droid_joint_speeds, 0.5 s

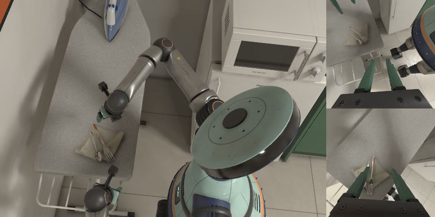R joints 111 50 -98 118 -94 104 122, 421 -266 1023, 22 -34 -92, -84 -54 0, 64. L joints 89 38 -76 113 -71 73 -30, 359 14 1022, -11 -54 -84, -97 23 -2, 32. Torso joints 322. Camera 236 572 2326, -1 -57 -82, -99 -8 7

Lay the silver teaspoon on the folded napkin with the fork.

[0.07, 0.05, -0.02, 0.03, 0.04, 0.00, -0.03, 0.20, 0.00, 0.00, 0.00, 0.00, 0.00, 0.00, 0.00, 0.60, 0.000]
